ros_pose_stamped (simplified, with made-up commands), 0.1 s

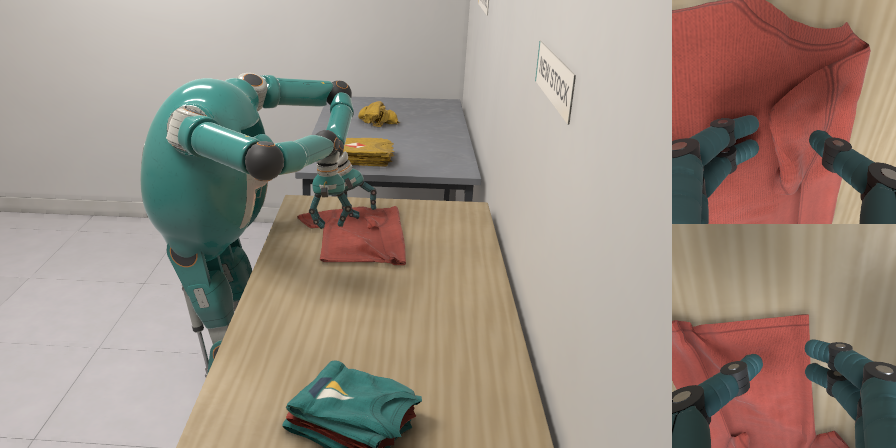R 390 -125 121, 7 1 -100, -99 -15 -7, 36, tips 0 -27 145, 12 26 146, -12 26 147. L 422 195 39, 44 12 -89, 87 20 45, 43, tips 0 31 145, 12 -29 146, -12 -29 146. Base. Camera 863 -2032 945, -22 90 -39, 97 24 1
right_pose: {position: {x: 0.3895, y: -0.1251, z: 0.1211}, orientation: {x: -0.759, y: 0.651, z: -0.022, w: 0.024}}
right_gripper: {position: 0.0358}
right_thumb: {thumb_x: 0.0000, thumb_y: -0.0271, thumb_z: 0.1454}
right_index: {index_x: 0.0115, index_y: 0.0257, index_z: 0.1464}
right_middle: {middle_x: -0.0115, middle_y: 0.0259, middle_z: 0.1469}
left_pose: {position: {x: 0.4224, y: 0.1946, z: 0.0390}, orientation: {x: 0.603, y: 0.763, z: 0.187, w: 0.139}}
left_gripper: {position: 0.0427}
left_thumb: {thumb_x: 0.0000, thumb_y: 0.0306, thumb_z: 0.1454}
left_index: {index_x: 0.0115, index_y: -0.0293, index_z: 0.1462}
left_middle: {middle_x: -0.0115, middle_y: -0.0293, middle_z: 0.1460}
base: {forward: 0.0000, left: 0.0000, turn_left: 0.000}

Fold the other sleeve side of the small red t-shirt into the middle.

right_pose: {position: {x: 0.3896, y: -0.1251, z: 0.1202}, orientation: {x: -0.759, y: 0.651, z: -0.023, w: 0.024}}
right_gripper: {position: 0.0363}
right_index: {index_x: 0.0115, index_y: 0.0260, index_z: 0.1464}
left_pose: {position: {x: 0.4214, y: 0.1942, z: 0.0399}, orientation: {x: 0.604, y: 0.763, z: 0.185, w: 0.137}}
left_gripper: {position: 0.0421}
left_thumb: {thumb_x: 0.0000, thumb_y: 0.0295, thumb_z: 0.1454}
left_index: {index_x: 0.0115, index_y: -0.0296, index_z: 0.1464}
left_middle: {middle_x: -0.0115, middle_y: -0.0297, middle_z: 0.1459}
